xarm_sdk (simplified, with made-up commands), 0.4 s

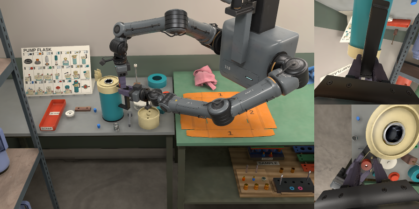R 484 -417 985, 0 0 -100, -37 -93 0, 37. L 485 -415 950, 37 -93 -9, 93 37 0, 29. Base. Camera 1207 895 1876, -48 -67 -57, -80 60 -3
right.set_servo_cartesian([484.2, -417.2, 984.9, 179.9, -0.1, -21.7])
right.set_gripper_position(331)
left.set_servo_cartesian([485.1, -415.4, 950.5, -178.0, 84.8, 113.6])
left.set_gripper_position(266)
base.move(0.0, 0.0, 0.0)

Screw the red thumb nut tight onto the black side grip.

right.set_servo_cartesian([484.6, -417.6, 985.7, 180.0, 0.0, -65.4])
right.set_gripper_position(153)
left.set_servo_cartesian([486.0, -415.4, 950.6, -180.4, 85.2, 111.6])
left.set_gripper_position(185)
base.move(-0.1, 0.1, 0.0)
